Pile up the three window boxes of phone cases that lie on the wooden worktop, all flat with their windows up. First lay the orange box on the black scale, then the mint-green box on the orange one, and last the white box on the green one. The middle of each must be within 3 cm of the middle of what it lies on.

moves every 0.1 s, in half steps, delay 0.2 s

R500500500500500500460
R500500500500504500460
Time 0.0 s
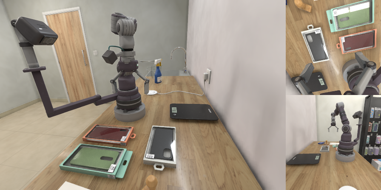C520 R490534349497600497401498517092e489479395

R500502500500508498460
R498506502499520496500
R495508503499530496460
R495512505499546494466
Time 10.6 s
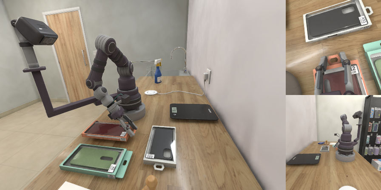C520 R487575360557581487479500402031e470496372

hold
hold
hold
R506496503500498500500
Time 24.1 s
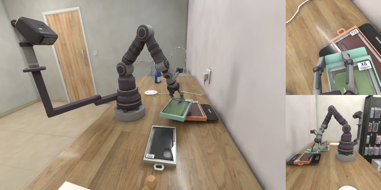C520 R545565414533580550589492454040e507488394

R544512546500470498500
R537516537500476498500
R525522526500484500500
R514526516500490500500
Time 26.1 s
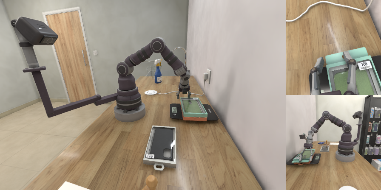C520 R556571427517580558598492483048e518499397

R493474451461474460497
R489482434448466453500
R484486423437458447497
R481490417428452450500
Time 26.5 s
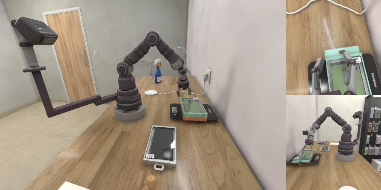C520 R556566422524584549597477492048e513491399

R480492412423450455500
R478494410420446463500
R474494410419444469500
R472494409418442479500
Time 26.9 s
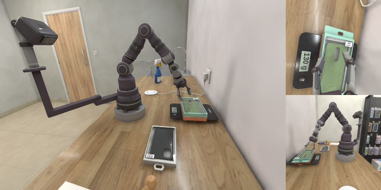C520 R553564409541588523583454531045e506484403

R470496409417442487500e487490508
R468498409416442497500
R464498408417440505500
R460498408417440515500
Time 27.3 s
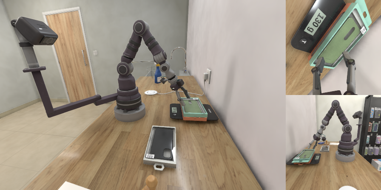C520 R548563393551586497559468574045e501481404

R458500407420442523500
R456500409423442532500
R454502411426442540500
R453502413431442549500
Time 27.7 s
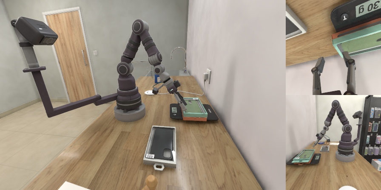C520 R542562378552582475528512595045e501481404

R451504413436444556500
R449504414443444563500
R447506416448446570500
R444508420456446575500
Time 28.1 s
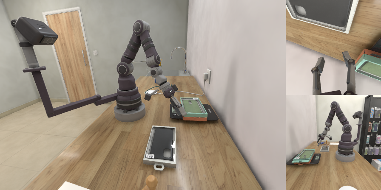C520 R534563363542580457487552584045e502482401

R444510422463448580500
R444512426470450585500
R443516428476454586500
R448520436483458582500
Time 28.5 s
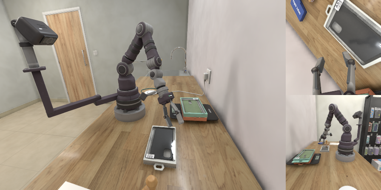C520 R525564349524580446440556557045e505485398

R451522443490464575500
R460526456495472564500
R468530465499478550500
R481528479499486534500
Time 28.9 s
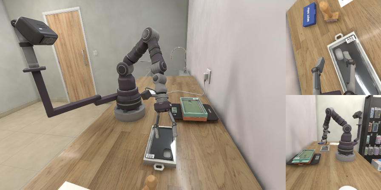C520 R516567337500580440408524532045e511492394

R489524488499492520500
R495516495
hold
hold
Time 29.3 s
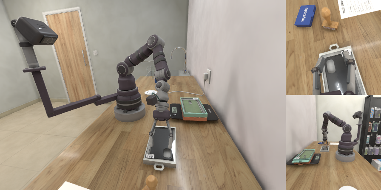C520 R511572333487578439403501522045e516498392

hold
R497506490
R495512477
R491520462
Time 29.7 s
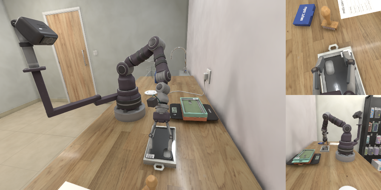C520 R511573332486577438402500522045e516499392

R488526456
R488528456
R491528464
R495526477
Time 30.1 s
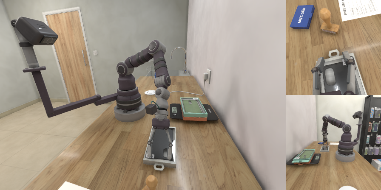C520 R509576326486577438402500522045e516503388

R498524488
R499518494
R500512498
hold
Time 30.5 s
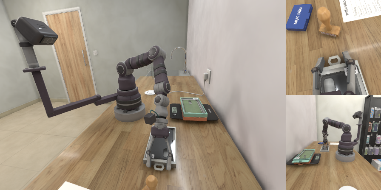C520 R508581322486577438402500522045e515508383

hold
hold
R500500500500500500475
hold
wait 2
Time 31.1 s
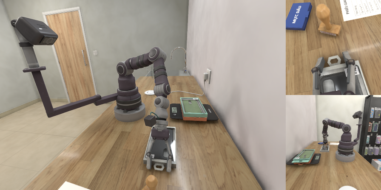C520 R509582322486577438402500522045e516509383

hold
hold
hold
hold
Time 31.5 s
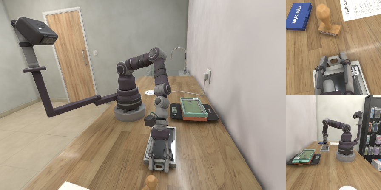C520 R509582322486577438402500522031e516509383

R500496500
R500490500
R500476500
R500464500
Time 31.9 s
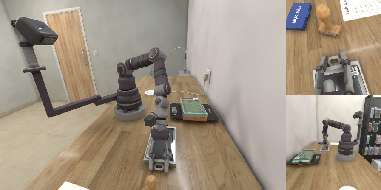C520 R509582322486577438402500522031e516509383

R500458500
R500460500
R500470500
hold
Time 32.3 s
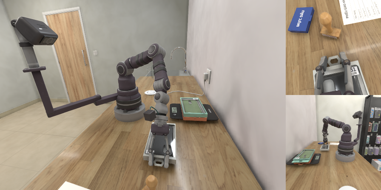C520 R508577322486577438402500522031e515505384

hold
hold
R500498500
hold
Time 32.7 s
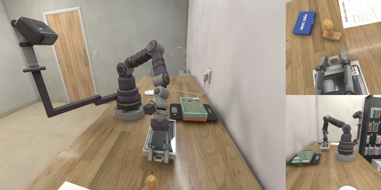C520 R508573322486577438402500522031e514503385

R500498500
R500492500
R502484502
R509470511
R519460523
R535456541
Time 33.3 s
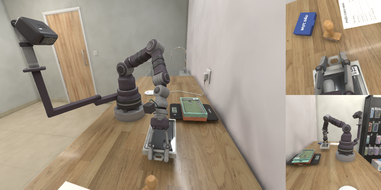C520 R509572322486577438402500522031e514502385

R550458559502498500500
R566466578
R576474591
R582484598500498500500
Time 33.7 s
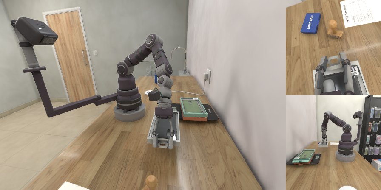C520 R514565328486577438402500522031e514496392

R583490600500496500500
R585496600
R585498600
R582500598500498498500
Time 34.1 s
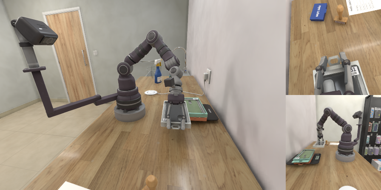C520 R527561344487577438402500520031e515493403

R578502593e514518534
R571506584e515522522
R564508577502498500500e518528515
R557510568e520534517
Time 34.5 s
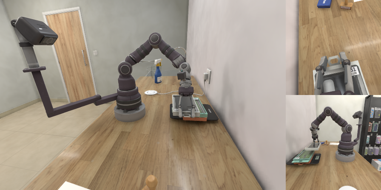C520 R541561360488577437402500519031e517495412

R550512561502498500500e520538517
R543516552e518538517
R533520541e516538514
R523526527
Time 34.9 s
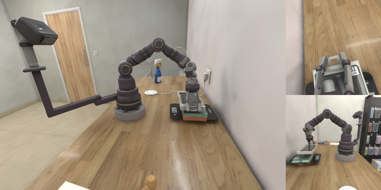C520 R551562372488577437402500518031e521500415

R512528514
R505524505
R502516502
hold
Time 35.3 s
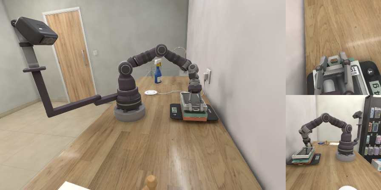C520 R556566378488577438402500518031e523507417

R500504500500498500515
hold
hold
hold
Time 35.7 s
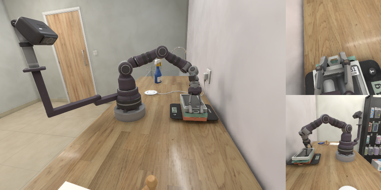C520 R556568378489577438402500517031e524508417

hold
hold
hold
hold
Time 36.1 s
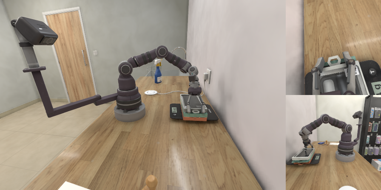C520 R556568378489577437401500517046e524508417

R500492500
R500482500500500500539
R502464502
R501450508
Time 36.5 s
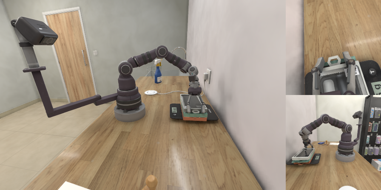C520 R556568378489577438401500517046e524507417

R504434519e489476507
R504428527e490482511
R507430535e496496518
R507442539500500500500e503520521
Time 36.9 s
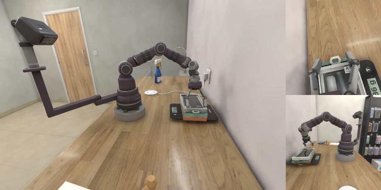C520 R556560379489577437401500517062e522504418

R505460537498496500500e508528517
R502476531498494500500e509526511
R498488518e505516507
hold
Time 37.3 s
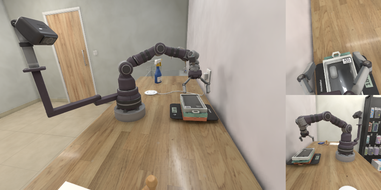C520 R557550385490577437401500516085e522505421

hold
hold
hold
hold
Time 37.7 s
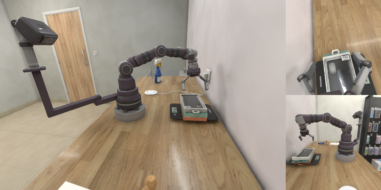C520 R557548387491577436401500514085e523507422

hold
hold
hold
hold
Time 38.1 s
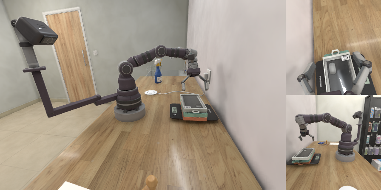C520 R557548387491577436401500514085e523507422

hold
hold
hold
hold
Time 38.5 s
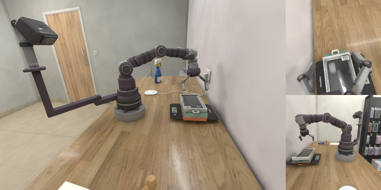C520 R557548387491577436401500514085e523507422

done
